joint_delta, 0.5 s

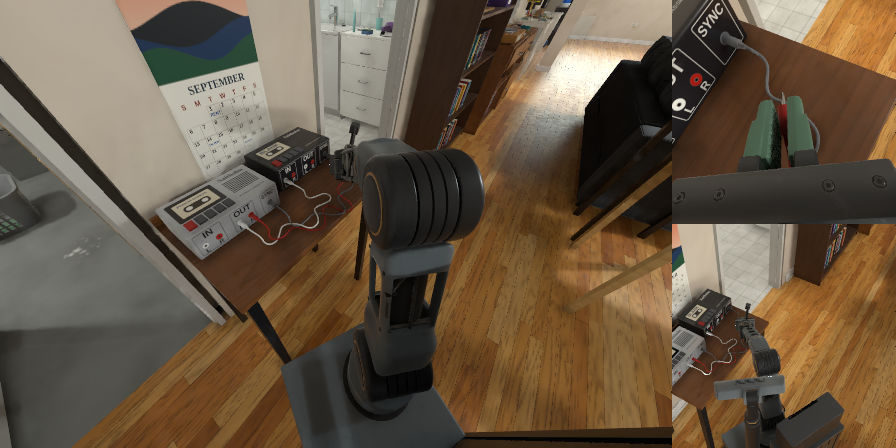R joints 17 8 114 -86 8 -87, 570 -182 77, 75 -37 -54, -45 -89 -2, 10. Torso joints 181. Base. Camera 11 131 488, 61 -30 -73, -45 -89 0

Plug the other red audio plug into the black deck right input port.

R511477523423322451490 B500500500
